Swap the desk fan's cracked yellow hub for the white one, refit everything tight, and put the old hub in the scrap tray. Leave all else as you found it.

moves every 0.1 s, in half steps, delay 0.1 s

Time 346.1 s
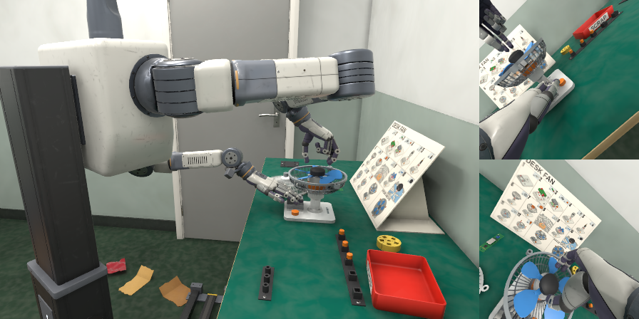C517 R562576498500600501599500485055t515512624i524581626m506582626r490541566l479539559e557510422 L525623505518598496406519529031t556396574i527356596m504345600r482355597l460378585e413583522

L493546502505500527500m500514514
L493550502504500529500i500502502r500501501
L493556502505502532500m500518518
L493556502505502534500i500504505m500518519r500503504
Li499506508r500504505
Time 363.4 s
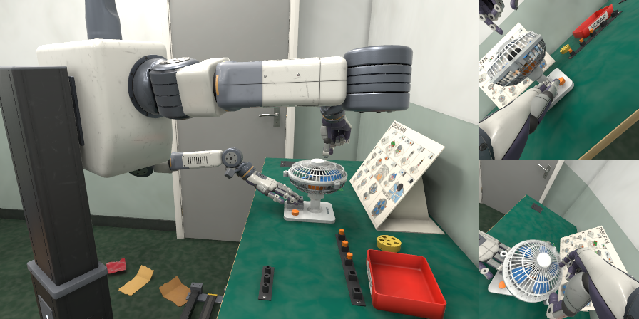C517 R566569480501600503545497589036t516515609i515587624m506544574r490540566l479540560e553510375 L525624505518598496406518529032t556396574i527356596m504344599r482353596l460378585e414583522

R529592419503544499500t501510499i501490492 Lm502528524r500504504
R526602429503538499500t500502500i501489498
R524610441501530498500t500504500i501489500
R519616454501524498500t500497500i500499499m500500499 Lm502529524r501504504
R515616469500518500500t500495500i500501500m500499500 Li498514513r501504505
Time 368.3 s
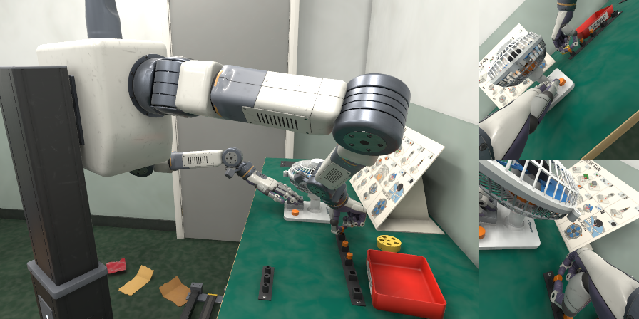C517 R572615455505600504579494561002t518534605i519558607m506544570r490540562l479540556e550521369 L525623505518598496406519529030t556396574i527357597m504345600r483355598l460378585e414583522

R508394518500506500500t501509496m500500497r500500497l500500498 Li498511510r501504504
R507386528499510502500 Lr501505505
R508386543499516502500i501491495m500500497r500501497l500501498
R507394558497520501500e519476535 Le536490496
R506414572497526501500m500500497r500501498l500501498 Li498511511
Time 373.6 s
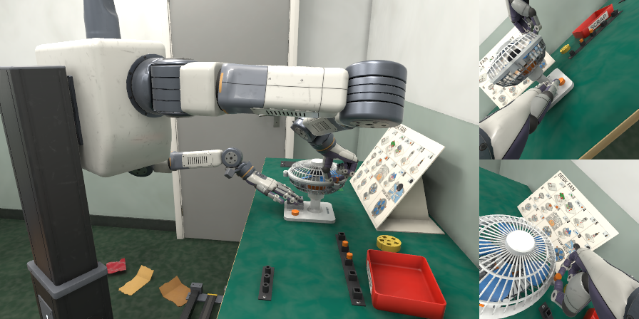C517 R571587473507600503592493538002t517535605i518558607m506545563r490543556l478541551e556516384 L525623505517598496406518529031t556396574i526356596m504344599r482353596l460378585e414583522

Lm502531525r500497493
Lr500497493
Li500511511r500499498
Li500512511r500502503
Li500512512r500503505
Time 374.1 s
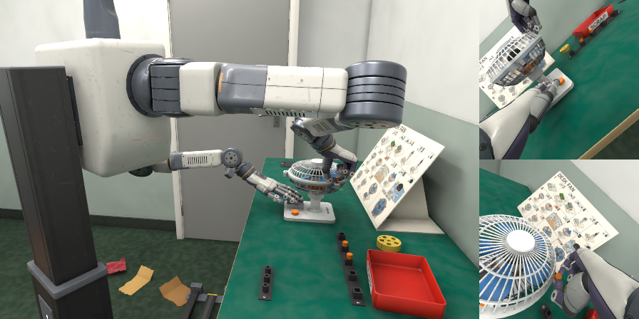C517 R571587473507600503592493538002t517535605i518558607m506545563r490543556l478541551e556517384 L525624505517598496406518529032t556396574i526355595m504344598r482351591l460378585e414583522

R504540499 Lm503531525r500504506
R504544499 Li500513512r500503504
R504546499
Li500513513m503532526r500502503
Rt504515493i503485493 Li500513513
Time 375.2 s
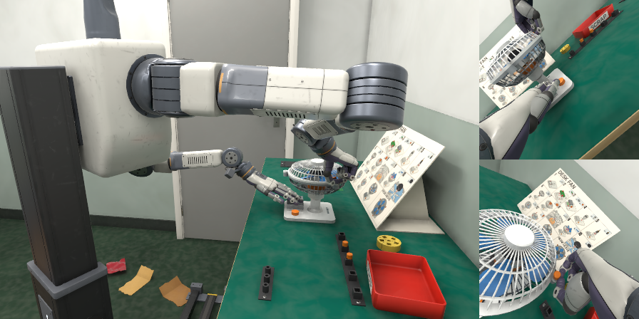C517 R571589472506600503592494538000t516541603i520552604m506545563r490543556l478541551e556516383 L525623505517598496406518528031t556396574i527356596m504344599r483354596l460378585e414583522

R507502505t502498502i499504501m500499506r500499504l501498503 Lr500503504
Rt501489504i498513503m500499510r500496507l501498505
Rt501487504i498514503r500498508l500499504 Lr499504504
Rt501487504m500500505l500499502 Lr499503504
Rt500491501m500500502l500500502 Lr499504504
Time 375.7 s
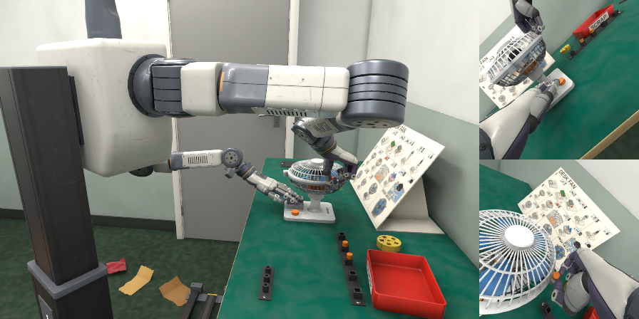C517 R571589472505600502592494538004t517533606i518562607m506544572r490540563l479540556e556516383 L525623505518598495406518529031t556396574i527356597m505345599r483354596l460378585e414583522

Rt501493500m500500502
R508508503r500500501l500500502
R508496503t500501500 Li499514513m501531525
R508484503t500503500l500500502 Li498514513
R509476503t499504500l501500501 Lr499504505
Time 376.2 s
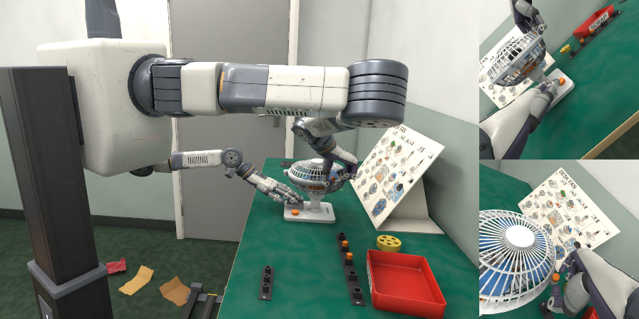C517 R571588472505600501592495538015t518524607i517566608m506544574r490540566l478539558e556516383 L525623505518598495406518529031t556396574i527357597m505345599r483355597l460378585e414583522

R509478505
R509478510502502501500
R509480516
R510488514502500501500 Lr499504504
Lm502531524
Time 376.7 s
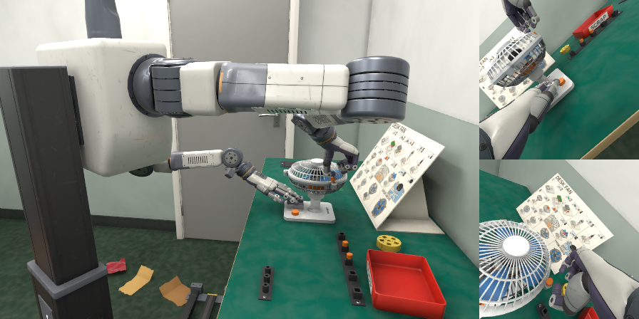C517 R571581473506600502592494538012t517528607i517566608m506544575r490540566l479539559e556514382 L525623505518598496406518529031t556396574i527357597m504345600r482354597l460378585e414583522

hold
R509506503500500500500 Lr499505505
hold
Lm502530524
R507506505 Li499513512
hold
Lr500504505
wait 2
R502510505500506500500
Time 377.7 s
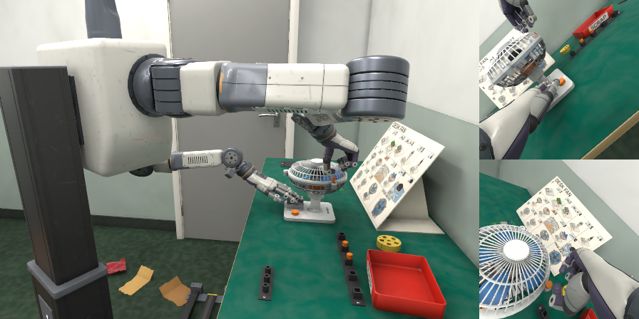C517 R571580474506600503592493538012t517528607i517566608m506544575r490540566l479539559e556514382 L525623505518598496406518529030t556396574i527357597m504345600r482355597l460378585e414583522

R496512505500510500500 Li499512512
R492516505500514500500 Lm502529524r500504504
R494514506499512502500
R500512506497508501500
Li499512512m502530524r500505505
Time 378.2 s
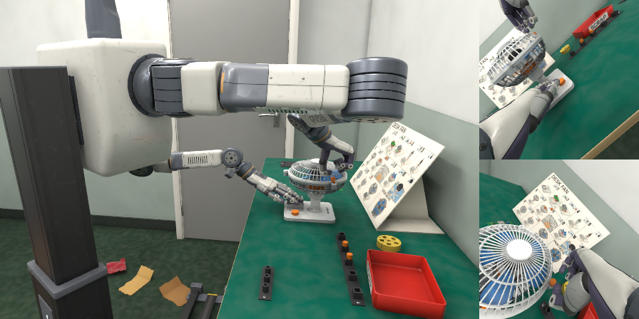C517 R569582474507600502595493531012t517528607i517566608m506544575r490540566l479539559e556515386 L525623505518598496406518529031t556396574i527356597m504345600r482355597l460378585e414583522

hold
R508508503 Li499513512m502531524
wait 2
Lr500505506
Li499512511
Lr500505505
Li499511510
Lm502529523
hold
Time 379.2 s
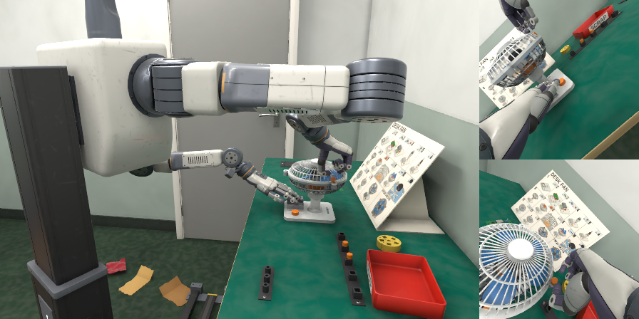C517 R569582474507600502595493530012t517528607i517566608m506544575r490540566l479539559e557515386 L525623505518598496406518529030t556396574i527357597m504345600r482355597l460378585e414583522

Lr500505506
hold
hold
Lr500505505
hold
Lm502528523
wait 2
R507516505 Li500511511
R507528505501500503500
R507534505
R509528505 Lr500505506
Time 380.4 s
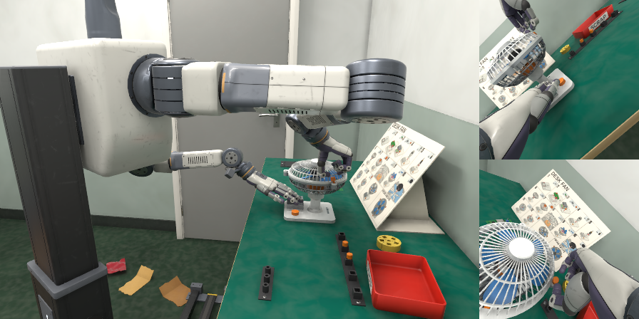C517 R568585474506600502595493530012t517528607i517566608m506544575r490540566l479539559e557516387 L525623505518598496406518529031t556396574i527356597m504345600r482355597l460378585e414583522

R507518505e502498507 Li499511511
R508512503
hold
hold
R508504503t500503500i500495500 Lm502529524
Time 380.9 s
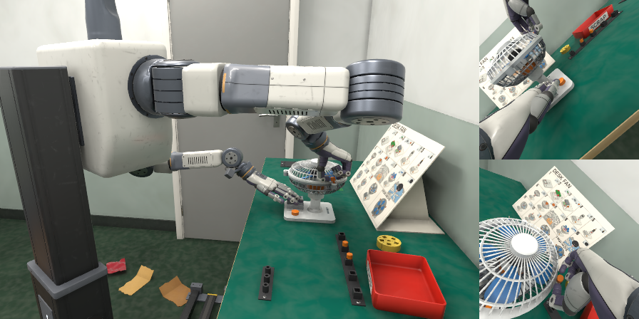C517 R568587474506600502595493530012t517528607i517566608m506544575r490540566l479539559e557516387 L525623505518598496406518529031t556396574i527356597m504345599r482354597l460378585e414583522

hold
Rt501503500i501495500 Lr500505505
R509506503t501503500i501495500
Ri500495500 Li499512512
Rt500503500i501495500 Lr500506506
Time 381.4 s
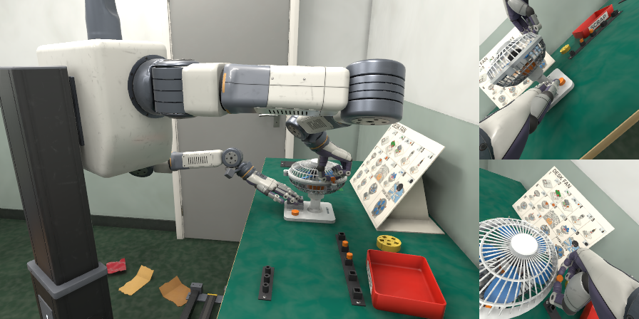C517 R568587474506600502595493530004t518532607i518559608m507544575r490540566l479539559e557516387 L525623505518598496406518529031t556396574i527356596m504345599r482355597l460378585e414583522

R508508503t500499499i500498499 Lm502530524
Rt500502497i501496497m500500498r500500498l500500499
R508508501t500505496i501494496m500500497r500500497l500500497
R511506500t500507497m500500497 Lr499506507
R511504498500500500500t500507498i501493497m500500497r500500497l501500497
R513504498t500506498i501492496m500500497r500500497
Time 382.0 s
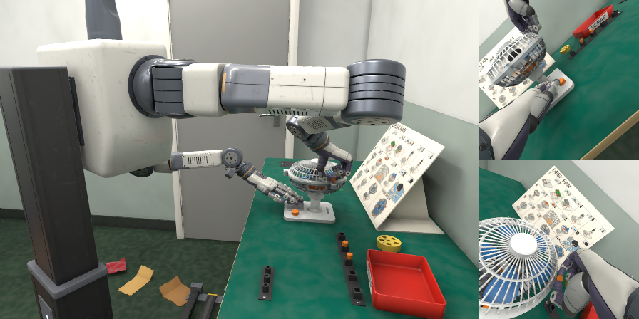C517 R569587474506600502595493530002t518533606i518558608m507544572r490540564l479539557e557516387 L525623505518598496406518529031t556396574i527356597m504345600r482355597l460378585e414583522

R514504497m500500497r500500497l501501498 Li499512511
R513506498m500500497r500500497l500500498
Lr500506506
Rm500500497r500501497l500500498
hold
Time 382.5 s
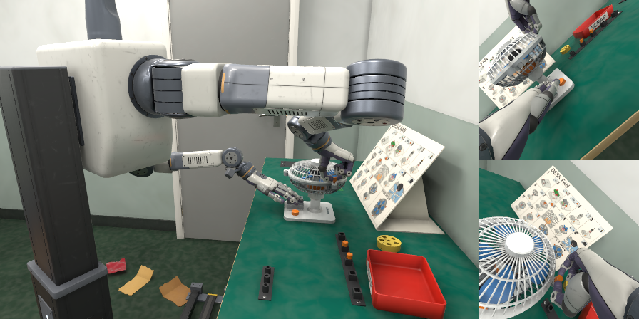C517 R570587473507600503595493530002t518533606i518557608m507544567r490540560l479540554e556516386 L525623505518598496406518529031t556396574i527357597m504345600r482355597l460378585e414583522

Rm500500497l500501498
Rr499501498
hold
Rm500501498r500501499l500501499
Rt501510495i502489494m500501499r500502500l500501500 Li499511511
R508508503t501513493i503487492
R508510503r500501499
R508512501t501514493i503485491
R508514501 Lm502529524
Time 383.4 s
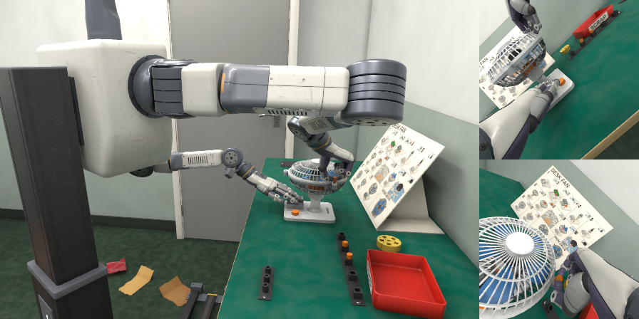C517 R570587473507600503595493530002t518534606i518557608m507545563r490543556l478541551e556516386 L525623505518598496406518529031t556396574i527357597m504345600r482355597l460378585e414583522

hold
hold
R509508503t501511495i502489494 Lr500506507
R509504503t500504498i500496498
R509502503t500499500i499501500 Li500512511m502530524
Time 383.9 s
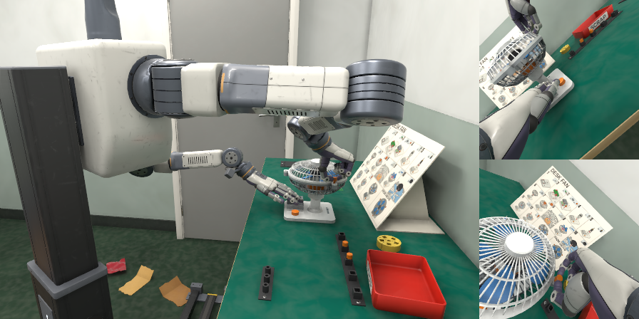C517 R570587473507600503595493530002t518534606i521557608m507545563r490543556l478541551e556516385 L525623505518598496406518529031t556396574i527356597m504345599r482355597l460378585e414583522

Rt500496501i498503500 Lr500506506
R507504505t500494501i499505500 Lr500505506
Rt500493500i499508499m500499505r500498504l500499501 Lm502530524r500506506
R504506506t500498499i499506499m500498507r500499504l501498506
Ri499503499m500498508r500498507 Lr500508508
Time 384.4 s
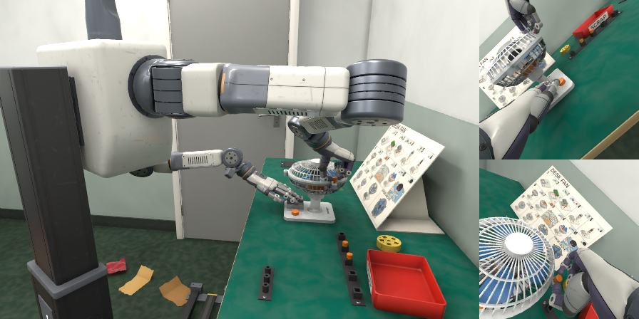C517 R570586473507600503595493530011t518528607i519563608m507544564r490542557l478541552e556516385 L525623505518598496406518529031t556396574i527357597m504345600r482355598l460378585e414583522

Rt500502500i499500500m500500506l500499503 Lr500506506
Rr500500503l500500502
Rm500501502r500500502l500500502 Li499511511
Rr500500502
Rm499500501
Rr500500502l501500501
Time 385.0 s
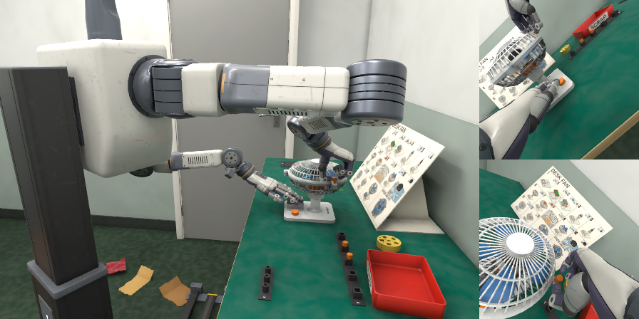C517 R569586473507600503595493530011t518529606i517566608m506543574r490540565l479539559e556516386 L525623505518598496406518529031t556396574i527357597m504345600r482355597l460378585e414583522

Rm500500501
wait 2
R509506503t500505500i501495500
R509504503
Ri501495500
Ri500495500
Ri500495500 Li499511511
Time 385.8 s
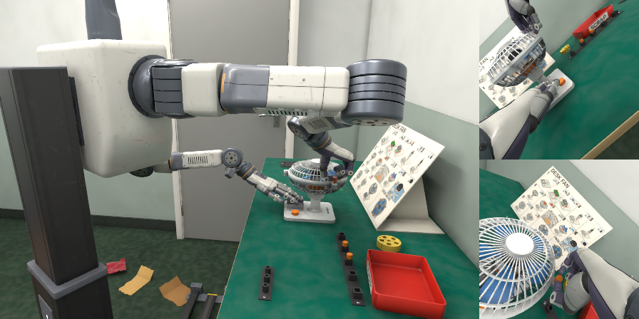C517 R570586473507600503595493530004t518533607i518561608m506543574r490541566l479539559e556516385 L525623505518598496406518529031t556396574i527357597m504345600r482355597l460378585e414583522

R509508503t500497499i500499499
Rt501507495i502493495m500500498r500500498l500500499
Rt502516490i503486490m500500497r500500497l500500497
Rt503522487i504481487m500500497
R508506503t502520488m500500497r500500497l501500497 Lr501506506
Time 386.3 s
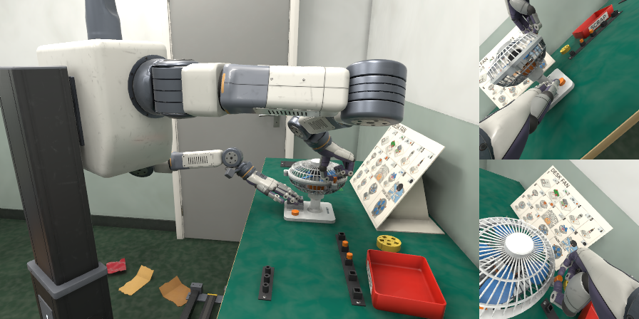C517 R570586473507600502595493530002t518533605i519558607m507544573r490541565l479539558e556516385 L525623505518598496406518529031t556396574i527357597m504345600r482355597l460378585e414583522

R508510503t503522487i504479487m500500497r500500497
R508516503m500500497l500500498
R508522503m500500497r500500497l500500498
R506526500497500501500i505479486m500500497l500500498 Lm502531524r500506507
Rm500500497r499500497l500501498
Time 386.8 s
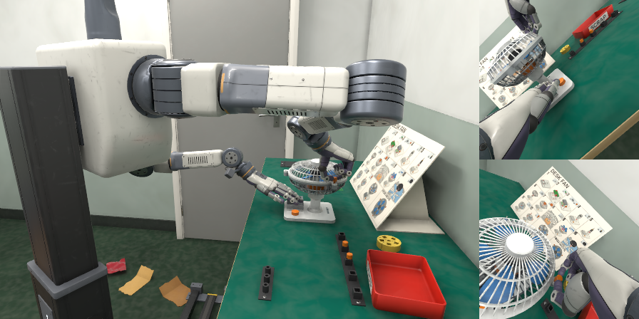C517 R569586473507600503595492530002t518534606i518558608m507544568r491540561l479539554e556516385 L525623505518598496406518529031t556396574i527356597m504345600r482355597l460378585e414583522

hold
Rm500500497r500501498l500501498
Li500511510r501506506
Lm502530524
R508524503m500501499r499501499l500501499
R506528500
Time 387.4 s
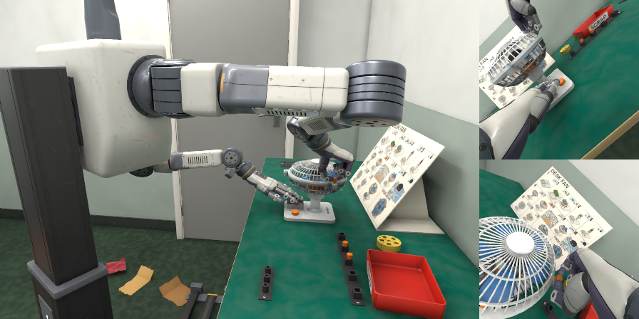C517 R569587473507600503595492530002t518534606i518558607m507544563r490541557l479541551e556516386 L525623505518598496406518529030t556396574i527357597m504345600r482355597l460378585e414583522

R506532500
R506534500r500502499
R506534500
R506534500
Li500511511
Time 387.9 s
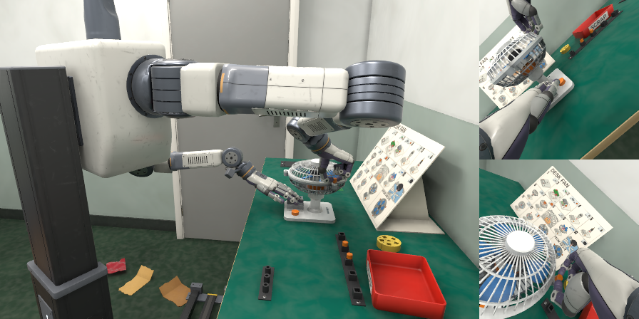C517 R570588472507600503595492530002t518534605i518558607m507545563r490543556l478542551e556517386 L525623505518598496406518529030t556396574i527357597m504345600r482355597l460378585e414583522

hold
hold
R506514502t501511495i502488494
R506506502t501500500i500499500 Li500511511
Rt500498500i500502500
R508506503t500495500i500504500
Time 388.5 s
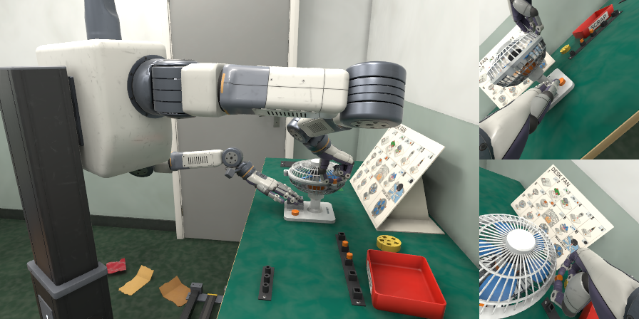C517 R569588472507600502595493530002t518534606i518558608m507545563r490543556l478542551e556517386 L525623505518598496406518529031t556396574i527357597m505345600r483355597l460378585e414583522

Rt500495501i500504500
R508502503t500499500i499500500
R507480505t499499500i499503500m500499504r500498504l500499503 Li499510510
R508456501t499499500m500498507r500499503
R509450480500496500500i500503500m500499509r500498507l501498506e490478458 Lr500506507
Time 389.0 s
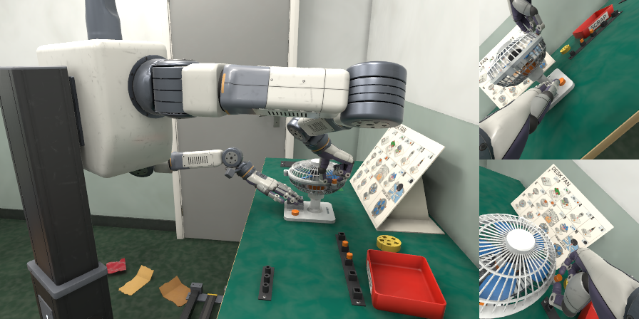C517 R569586472507600502595493530009t518530606i518563608m507544565r490542558l478541552e556516384 L525623505518598496406518529031t556396574i527357597m505345600r483355597l460378585e414583522

R509468452499490502500r500499504l501499503
R508512431499484502500i500501500m500501504r500500504l500500502
R509554418499480502500m500501503r500500502l500500502
R510584419499480502500r500500502 Lr500507507
R510592425500482500500r500500502 Li499510510
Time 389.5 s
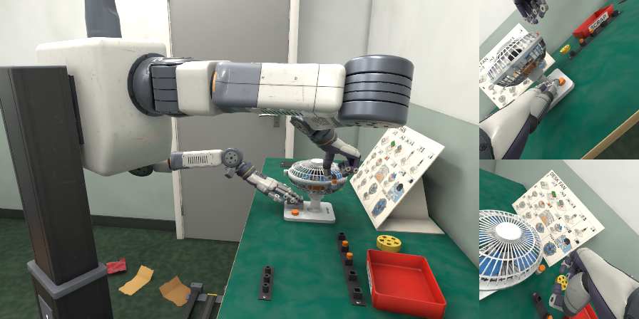C517 R569583461506600502592493538011t517529606i518566608m507544573r490541563l478540556e551515370 L525623505518598496406518529031t556396574i527357597m505345600r483355598l460378585e414582522

R508598431500484500500r500500502l500500502 Lr500507506
R509598435500484500500r500499501 Lr500506506
R509594446499486502500r500499501l501500501
R508586456499488502500
R508568473
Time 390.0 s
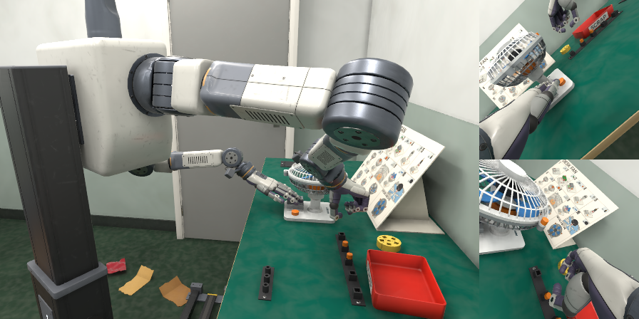C517 R570605443506600503586493551011t517529606i518566608m507544574r490540566l479539559e543517357 L525623505518598496406518529031t556396574i527357597m504345600r482355597l460378585e414582522

R507552486 Lr500506506
R508532496 Lm501530524
hold
hold
hold
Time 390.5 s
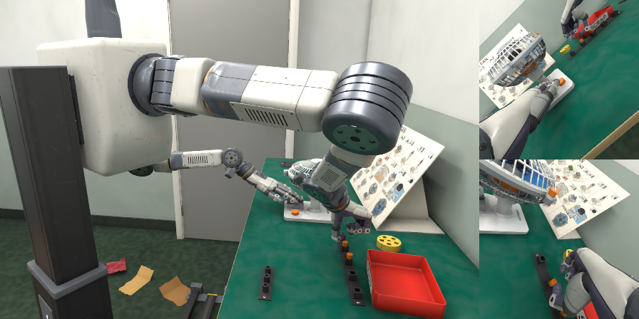C517 R570614440506600504585493553011t517529606i518566608m507544574r490540566l479539559e544518358 L525623505518598496406518529031t556396574i527357597m504345600r482355597l460378585e414582522

Lr500506507
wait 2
R508514503499498502500
R508522503 Lr500506506
R508530501
R509530503500500500500 Li499510509
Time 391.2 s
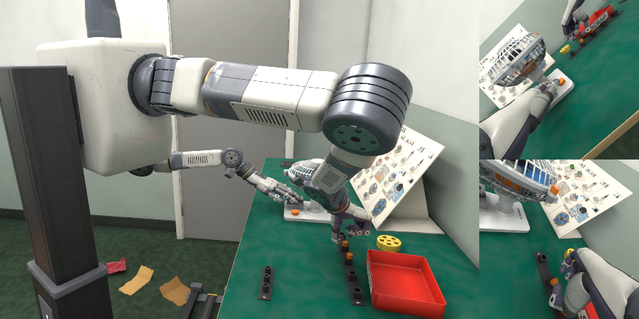C517 R570616440505600503584494553011t517529606i518566608m507544574r490540566l479539559e545519360 L525623505518598496406518529031t556396574i527357597m504345600r482355597l460378585e414582522

R508528503
R508522503 Lr500506506
R508514503 Li499511510
Li499510510
hold
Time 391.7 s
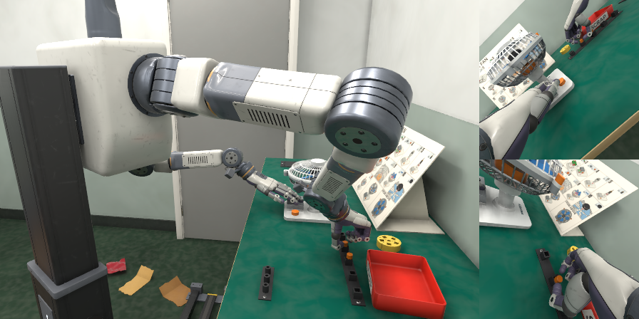C517 R570619440506600504584493553011t517529606i518566608m507544574r490540566l479539559e546520361 L525623505518598496406518529031t556396574i527357597m504345600r482355597l460378585e414582522

hold
Rt500505500i500495500 Li499511511
hold
Ri500495500 Li499511510
Ri500495500 Lm502530524
Ri501495500 Li499510510
Rt500498500i500499499
